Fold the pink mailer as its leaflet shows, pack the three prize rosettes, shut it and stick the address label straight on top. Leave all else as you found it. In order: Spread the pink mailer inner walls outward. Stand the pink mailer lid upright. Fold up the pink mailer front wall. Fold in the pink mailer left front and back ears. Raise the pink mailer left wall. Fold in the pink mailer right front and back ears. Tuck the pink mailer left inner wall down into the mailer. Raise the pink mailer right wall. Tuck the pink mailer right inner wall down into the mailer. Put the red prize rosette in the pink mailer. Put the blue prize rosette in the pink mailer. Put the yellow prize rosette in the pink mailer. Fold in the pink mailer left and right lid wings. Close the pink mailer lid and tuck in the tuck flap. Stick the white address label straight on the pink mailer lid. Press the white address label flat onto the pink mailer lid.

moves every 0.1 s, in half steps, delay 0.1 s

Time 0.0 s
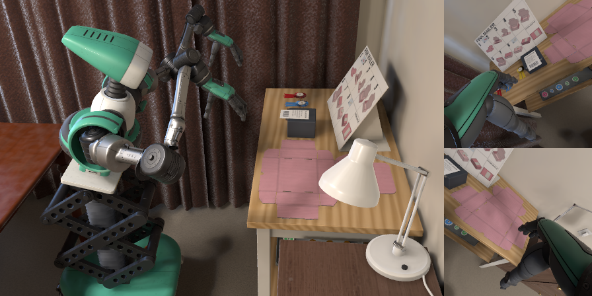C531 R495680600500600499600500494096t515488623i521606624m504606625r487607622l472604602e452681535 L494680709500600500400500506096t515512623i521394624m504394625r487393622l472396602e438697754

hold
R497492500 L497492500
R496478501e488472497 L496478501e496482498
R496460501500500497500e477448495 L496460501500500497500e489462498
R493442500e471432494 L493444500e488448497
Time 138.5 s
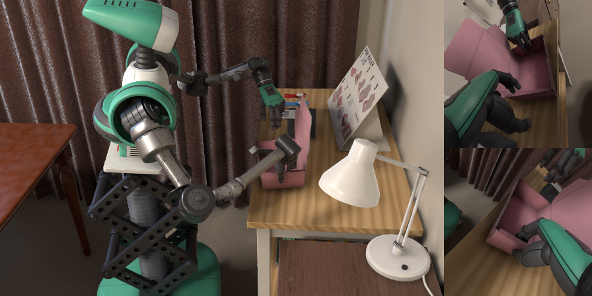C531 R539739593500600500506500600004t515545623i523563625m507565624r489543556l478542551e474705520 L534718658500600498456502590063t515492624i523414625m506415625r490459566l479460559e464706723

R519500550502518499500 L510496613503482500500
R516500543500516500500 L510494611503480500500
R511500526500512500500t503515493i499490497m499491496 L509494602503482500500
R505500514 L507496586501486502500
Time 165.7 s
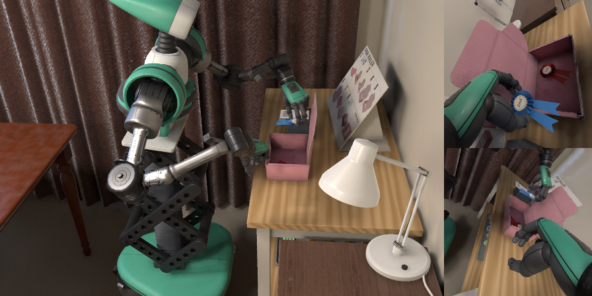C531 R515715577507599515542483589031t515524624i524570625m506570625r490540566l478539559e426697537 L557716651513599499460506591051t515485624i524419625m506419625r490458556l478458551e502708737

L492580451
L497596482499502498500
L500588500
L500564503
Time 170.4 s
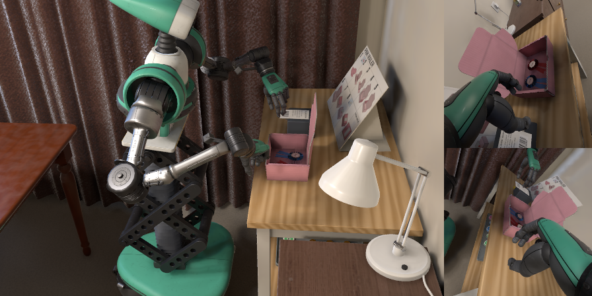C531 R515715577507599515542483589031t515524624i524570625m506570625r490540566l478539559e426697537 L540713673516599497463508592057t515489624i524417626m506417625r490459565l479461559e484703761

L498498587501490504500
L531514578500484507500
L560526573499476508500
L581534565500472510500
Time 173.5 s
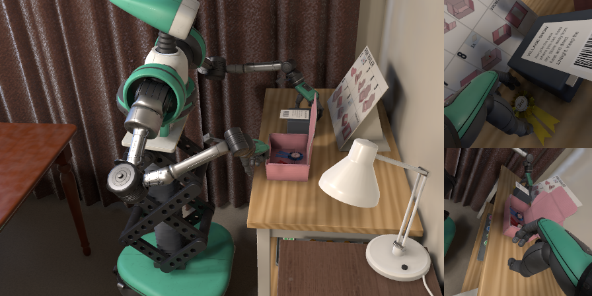C531 R515715577507599515542483589031t515524624i524570625m506570625r490540566l478539559e426697537 L579745716500600500421500561081t515501624i524405626m506405625r490460566l478461559e482705760

L500512500
L500498500
hold
hold
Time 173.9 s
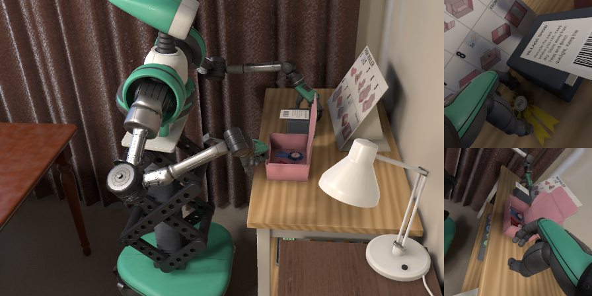C531 R514715577507599515542483589031t515524624i524570625m506570625r490540566l478539559e426697537 L578746716500600500421500561081t515501624i524405626m506405625r490460566l478461559e482705760

hold
hold
hold
Lt500494500i500504500m500505500
hold
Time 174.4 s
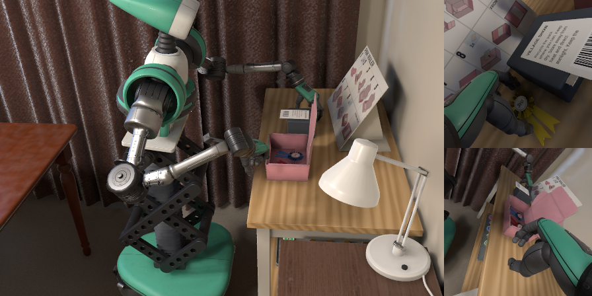C531 R515715577507599515542483589031t515524624i524570625m506570625r490540566l478539559e426697537 L579746716500600500421500561081t515501624i524405626m506405625r490460566l478461559e482705760

Lt500494500i500504500m500505500
Lt500494500i500504500m500505500
Lt500494500i500504500m500505500
Lt500495500i500504500m500505500
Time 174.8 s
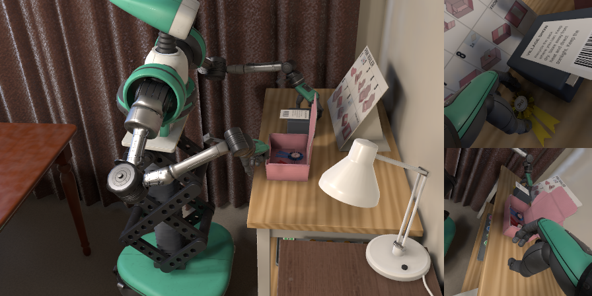C531 R515715577507599515542483589031t515524624i524570625m506570625r490540566l478539559e426697537 L579746716500600500421500561068t515494624i524411626m506411625r490460566l478461559e482705760

Lt500495500i500504500m500505500
Lt500495500i500504500m500505500
Li500505500m500505500
Lt500496500i500505500m500501500
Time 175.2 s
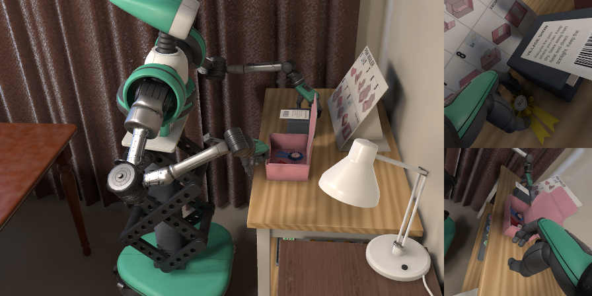C531 R515715577507599515542483589031t515524624i524570625m506570625r490540566l478539559e426697537 L579746716500600500421500561056t515488624i524416626m506418625r490460566l478461559e482705760

Lt500501500i500505500
Lt500498500i500501500m500501500
Lt501492499i499502499m500505499r500500498l501500499
Lt501486499i499505500m500507499r500500497l501500497
Lt501485499i499507500m500507499r500500497
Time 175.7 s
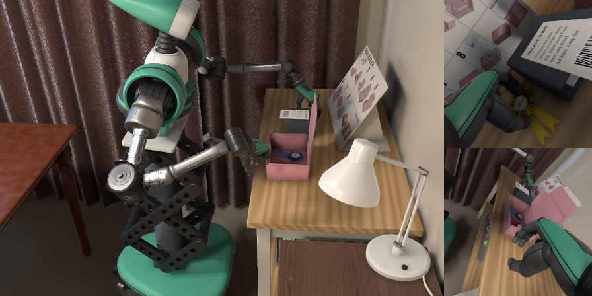C531 R515715577507599515542483589031t515524624i524570625m506570625r490540566l478539559e426697537 L579746716500600500421500561053t515487624i524419625m506419625r490459565l479461559e482705760

L500496500t501485498i500508499m500508498r500500497l501500497
L500472500t501485498r500500497
L498442501r500500497l500500498
L494410499499504498500r500500497l500500498
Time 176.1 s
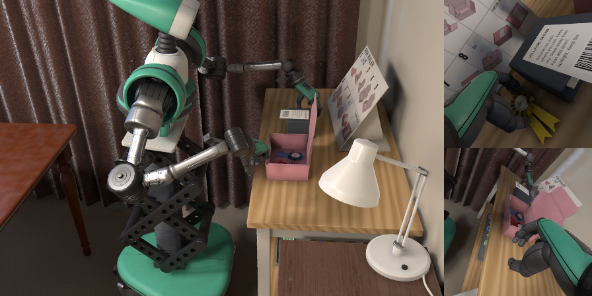C531 R515715577507599515542483589031t515524624i524570625m506570625r490540566l478539559e426698537 L579742716500600500421500561051t515486624i524420625m506420625r490460561l479460555e482704760

L485396493500510500500
L470398485500520500500m500507499r500499497l500499498
L456412473500530500500
L452440451498538501500
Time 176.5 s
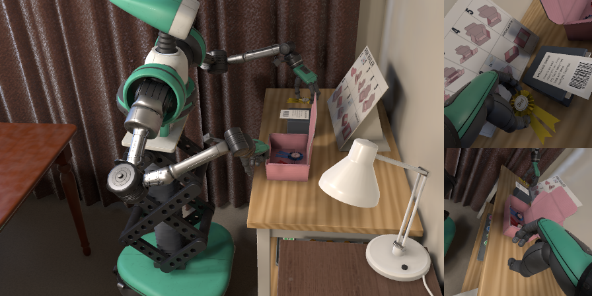C531 R515715577507599515542483589031t515524624i524570625m506570625r490540566l478539559e426697537 L574723715501600500427500568051t515486624i524420625m506420625r490459558l479460553e484699764

L456466428500540503500r500499499l500499499
L462490409500542503500
L468500400500542500500
L467504396500542500500r500499499
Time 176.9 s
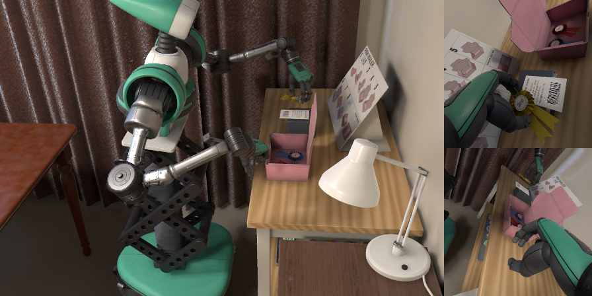C531 R515715577507599515542483589031t515524624i524570625m506570625r490540566l478539559e426697537 L566717700500600500449500586051t515486624i524420625m507420625r490458557l478459552e488698762

L467506396498540501500
L466506397498540501500
L466506397498540501500
L467504396500540500500
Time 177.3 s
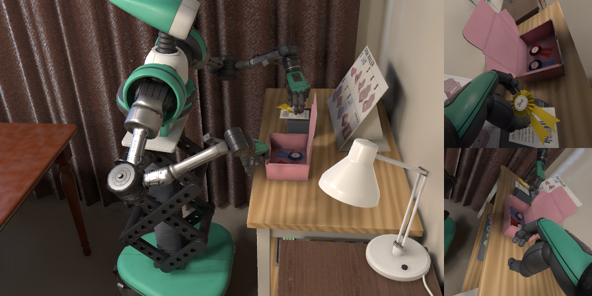C531 R515715577507599515542483589031t515524624i524570625m506570625r490540566l478539559e426697537 L559718679500600500475500597051t515486624i524420625m507420625r490458556l478459551e495702753

L468504397500540500500
L468504397498542501500
L466506397498542501500
L467504396497540500500
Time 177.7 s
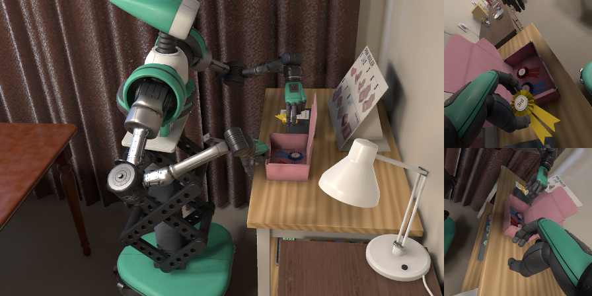C531 R515715577507599515542483589031t515524624i524570625m506570625r490540566l478539559e426697537 L552719658500600500504500600051t515486624i524420625m507420625r490458556l478459551e504704740

L467506398499540498500
L469510402500538500500
L470520411500534500500
L480552441498522501500
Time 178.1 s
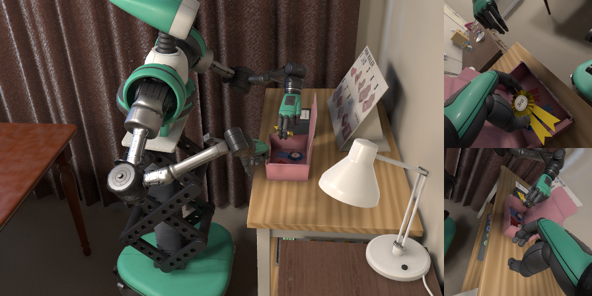C531 R515715577507599515542483589031t515524624i524570625m506570625r490540566l478539559e426697537 L546721638500600500531500595051t515486624i524420625m507420625r490458556l478459551e511704724

L490584473497512500500
L497590495
L498572501
L500550503
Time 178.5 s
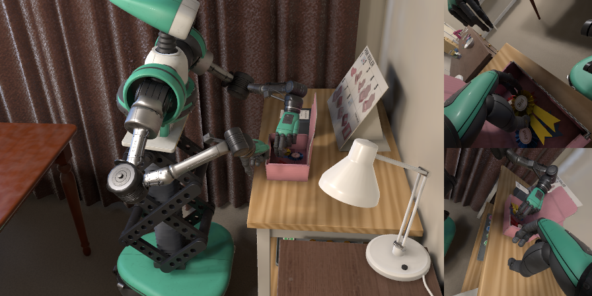C531 R515715577507599515542483589031t515524624i524570625m506570625r490540566l478539559e426697537 L543735632500600499539501592051t515486624i524420625m507420625r490458556l478459551e509708718

L501536502
L500518500
hold
hold
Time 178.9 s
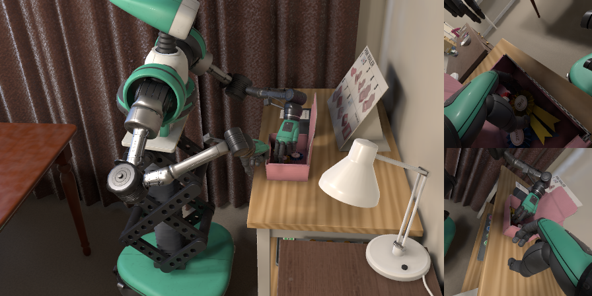C531 R515715577507599515542483589031t515524624i524570625m506570625r490540566l478539559e426697537 L543742632500600499539501592051t515486624i524420625m507420625r490458556l478459551e507710719

hold
L500502500
L500506500
L500508500
L500508500
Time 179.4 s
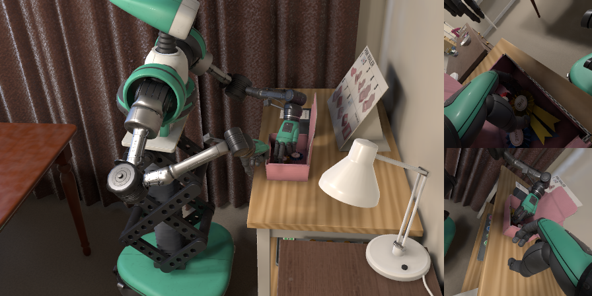C531 R515715577507599515542483589031t515524624i524570625m506570625r490540566l478539559e426697537 L543742632500600499539501592051t515486624i524420625m507420625r490458556l478459551e507710719

L500510500
L500510500
L501508502
L500500500
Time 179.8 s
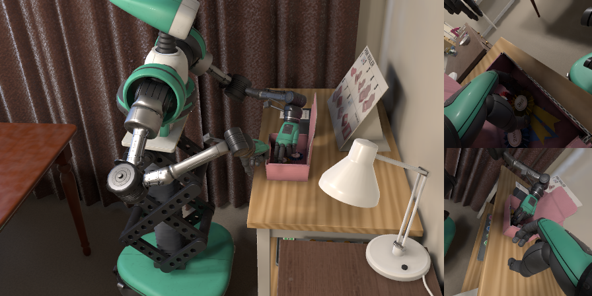C531 R515715577507599515542483589031t515524624i524570625m506570625r490540566l478539559e426697537 L543744632500600499539501592051t515486624i524420625m507420625r490458556l478459551e506711718

hold
hold
hold
hold
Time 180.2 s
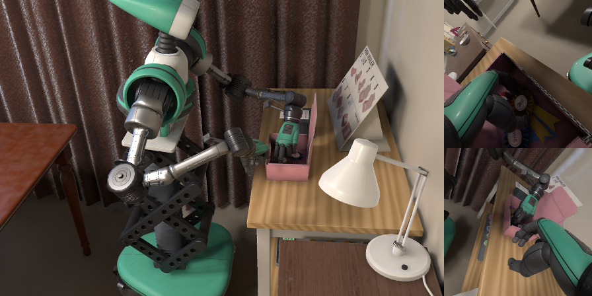C531 R515715577507599515542483589031t515524624i524570625m506570625r490540566l478539559e426697537 L544744632500600499539500592051t515486624i524420625m507420625r490458556l478459551e507711718

hold
L501500502t500489499i499505500m500506499
Lt500497500i500501500m500502500
Lt500501500i500499500m500499500
Lt500501500i500499500m500499500
Lt500502500i500498500m500498500
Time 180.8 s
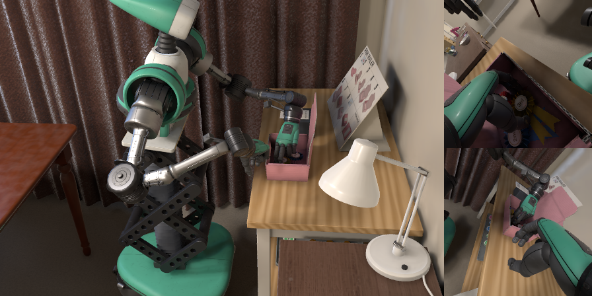C531 R515715577507599515542483589031t515524624i524570625m506570625r490540566l478539559e426697537 L544744632500600499539501592054t515487624i524419625m507419625r490458556l478459551e507711718

Lt500501500
hold
Li500501500
Lt500501500i500501500
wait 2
L498472501
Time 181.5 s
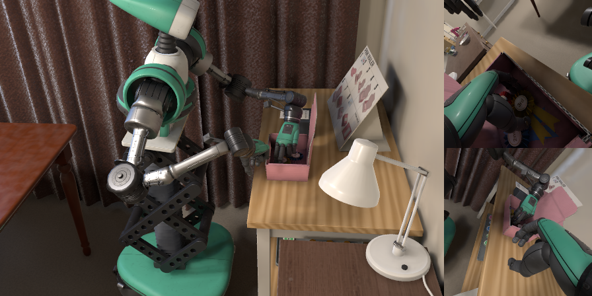C531 R515715577507599515542483589031t515524624i524570625m506570625r490540566l478539559e426697537 L544744632500600499539501592057t515489624i524418625m507417625r490458556l478459551e506711719

L498444501
L500412500r500502502l500501502
L501404504501498502500r500502506l500501503
L507414530501492502500
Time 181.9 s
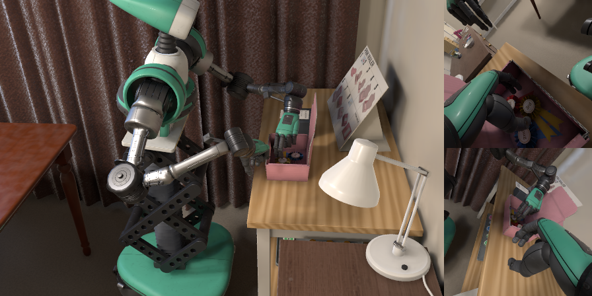C531 R515715577507599515542483589031t515524624i524570625m506570625r490540566l478539559e426697537 L544732632500600499539501592057t515489624i524418625m507417625r490459558l478459552e509708719

L514442561501486502500l501502503
L520468589500480500500i499500500r500500502l501502503
L522482603500476500500r500500502l501501503
L524488609501476502500r500500502
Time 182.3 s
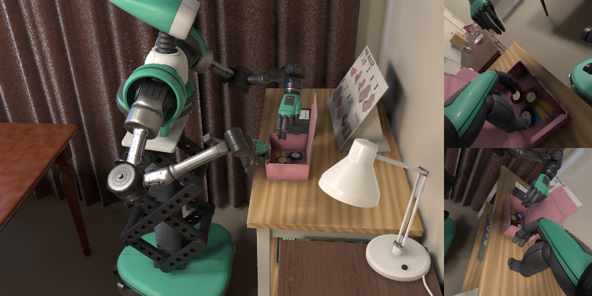C531 R515715577507599515542483589031t515524624i524570625m506570625r490540566l478539559e426697537 L546721645500600499528501596057t515489624i524418625m507417625r490460563l479461557e510705726

L524486606503476500500r500500502l500500502
L519488592503480500500r500500502
L515492573501484502500
L509496540501490502500l500499501
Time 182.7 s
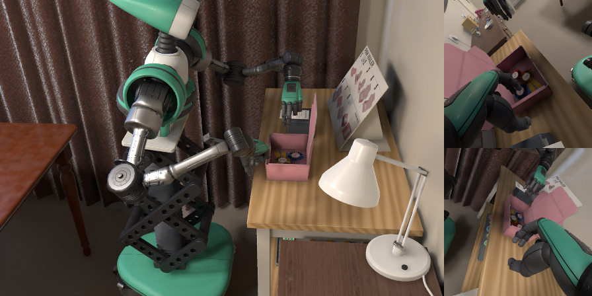C531 R515715577507599515542483589031t515524624i524570625m506570625r490540566l478539559e426698537 L551719665500600500513500599057t515489624i523418625m507417625r490460565l479461559e504704741

L503498515
hold
hold
L500500500
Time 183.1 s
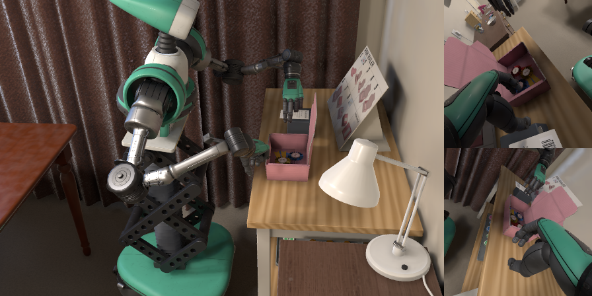C531 R515715577507599515542483589031t515524624i524570625m506570625r490540566l478539559e426698537 L552718669499600501510500600057t515489624i523418625m507417625r490460566l479461560e502703744

B498497500
B493490500
B487480499
B482473499
